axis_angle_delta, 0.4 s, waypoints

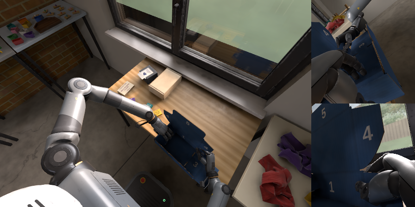R 511 -117 768, 24 87 -43, 83 4 55, 0, tips 28 55 118, 25 67 127, 6 55 125, -13 47 119. L 451 107 780, 0 -15 -99, -5 99 -15, 56, tips 17 -14 123, 27 -85 125, 6 -87 124, -17 -93 121. Base. Camera 235 -92 1672, 37 37 -85, 62 -78 -7

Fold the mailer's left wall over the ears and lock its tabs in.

right position: -0.4 0.0 -1.4; rotation: -0.50 0.82 0.29 1.4; thumb: -0.6 1.2 -0.7; index: -0.2 -2.8 -1.0; middle: 0.0 -1.0 -0.5; ring: 0.0 -0.1 0.0
left position: 1.0 0.0 -0.6; rotation: 0.02 0.01 -1.00 5.3; gripper: 4.6; thumb: 0.0 -0.5 0.0; index: 0.0 0.5 0.0; middle: 0.0 0.6 0.0; ring: 0.0 0.1 0.0
base: 0.0 0.0 0.0
